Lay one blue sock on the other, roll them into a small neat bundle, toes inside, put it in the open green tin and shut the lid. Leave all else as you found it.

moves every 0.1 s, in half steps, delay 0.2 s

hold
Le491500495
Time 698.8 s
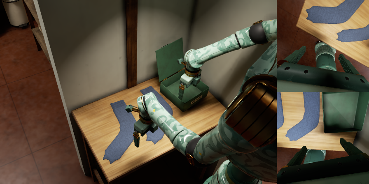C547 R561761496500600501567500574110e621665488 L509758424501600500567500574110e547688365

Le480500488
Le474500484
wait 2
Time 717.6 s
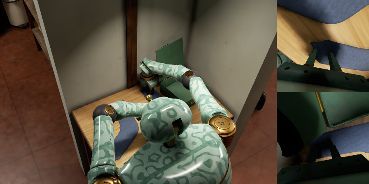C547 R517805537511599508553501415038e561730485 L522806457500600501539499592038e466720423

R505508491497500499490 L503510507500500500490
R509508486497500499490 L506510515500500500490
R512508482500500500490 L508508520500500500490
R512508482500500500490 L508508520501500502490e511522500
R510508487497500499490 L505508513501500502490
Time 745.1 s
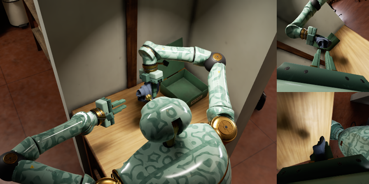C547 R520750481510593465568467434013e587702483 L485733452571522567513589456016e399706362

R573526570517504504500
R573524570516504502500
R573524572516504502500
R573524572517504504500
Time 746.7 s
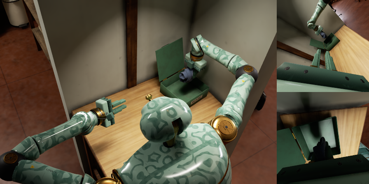C547 R574769533501600499562499422013e617713475 L485733452571522567513589456016e399706362

hold
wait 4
R502530495
R503562492
R505578491
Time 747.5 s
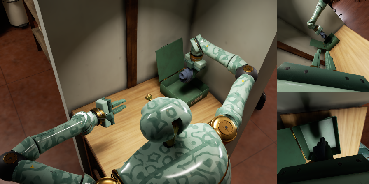C547 R573769533500600500562499422013e617713475 L485733452571522567513589456016e399706362

R504574494
R502570495
R501566497
R494552507
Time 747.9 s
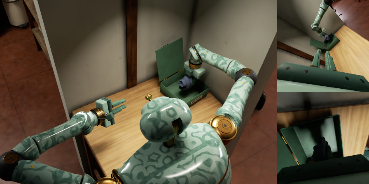C547 R574786532501600499562499422013e617719475 L485733452571522567513589456016e399706362

R488536513
R482524520
R482522524
R480520525
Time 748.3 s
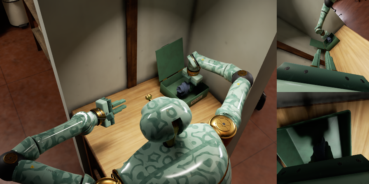C547 R572796533501600499562499422013e613723478 L485733452571522567513589456016e399706362

R480520525503500501500
R482520524
R482518524
R489510515
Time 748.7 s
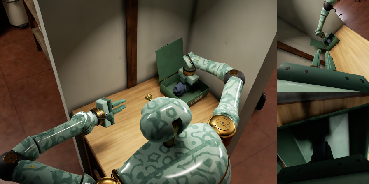C547 R568801539500600499562499422013e605726481 L485733452571522567513589456016e399706362

hold
hold
hold
hold
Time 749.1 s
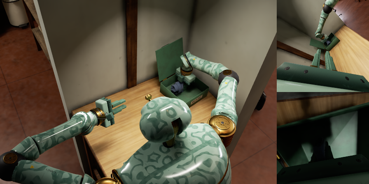C547 R566803541500600500562500422013e602727482 L485733451571522567513589456016e399706362

R500500500500500500511
R500498500500500500534
hold
R502496499503502501523
hold
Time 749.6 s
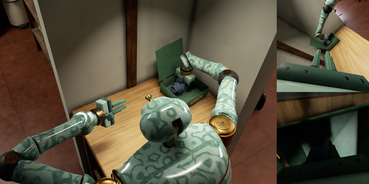C547 R566803542500600499562499422047e602727482 L485733452571522567513589456016e399706362

R501488497500500500500 L499498498500500500515
R499458498
R499424498 L499500498500500500518
R497406497503500503500e519452493
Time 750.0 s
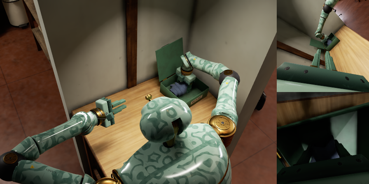C547 R566801541500600500562500422070e604725482 L485733452571522567513589456031e399706362

R490406491507500506500 L502498499500500500514
R479410485513500510500 L502498499
R471414481518500514500
R465414477523500519500
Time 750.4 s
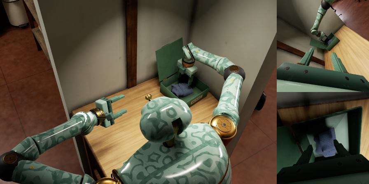C547 R564781540497600504562505422070e610716479 L485733452571522567513589456059e399706362

R467420476523500519500
R479450485513500512500
R491482495504500505500
hold
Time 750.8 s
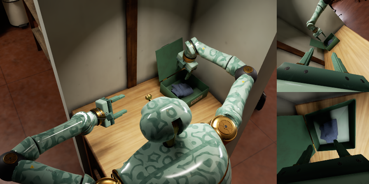C547 R558764536485597520560525424070e619713474 L485733451571522567513589456059e399706362

hold
hold
hold
hold
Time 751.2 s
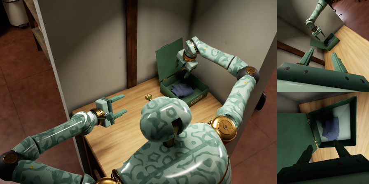C547 R557763536484597520560526424070e619713474 L485733452571522567513589456059e399706362

L501498497
hold
hold
hold
R477466513503502503495
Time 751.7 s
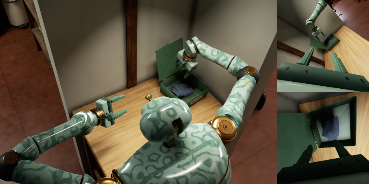C547 R557764536484597520560526424070e619713474 L485733451571522567513589456059e399705362

R455434526509506505491
R446420532511506506500
R446422532511506506495
R447422534509508507500
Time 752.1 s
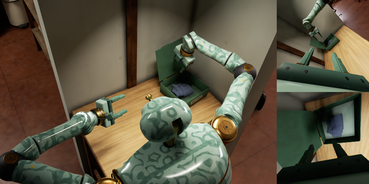C547 R550753540481595525557531424061e613709477 L485733451571522567513589456059e399705362

R447422534509508507495
R450428532511506506500
R453442529510504505500
R463474527506504504500
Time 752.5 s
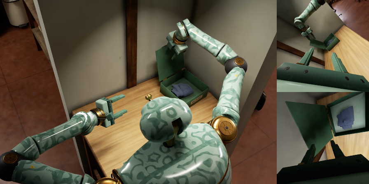C547 R538737547478592532551539423051e601703480 L485733451571522567513589456059e399705362

R473508525503502503500
R483532524
R486544520
R486550520
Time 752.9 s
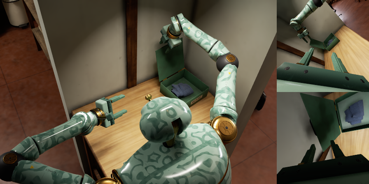C547 R532736553477591535549542424051e594703482 L485733451571522567513589456059e399705362

R488548518
R494528511
hold
R502498499
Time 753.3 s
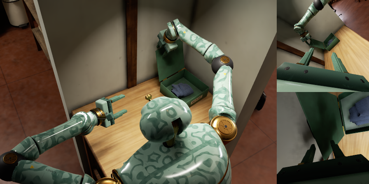C547 R530746557477591535549542424051e590707484 L485733451571522567513589456059e399705362

hold
R501498497500500500493
R506488489500490500500
R517476478500478500492
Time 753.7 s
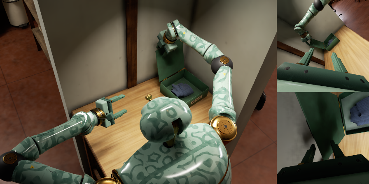C547 R530746557477591535549542424044e591707484 L485733451571522567513589456059e399705362

R530482462500482500500
R540494450500492500492
R545504444
R545510444
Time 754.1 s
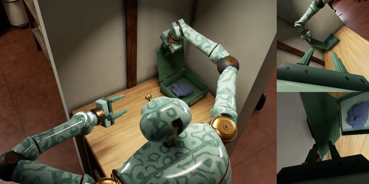C547 R535742550473590533557543430028e601706481 L485733451571522567513589456059e399705362

R545514444
R545514444
R543518446
R542524447
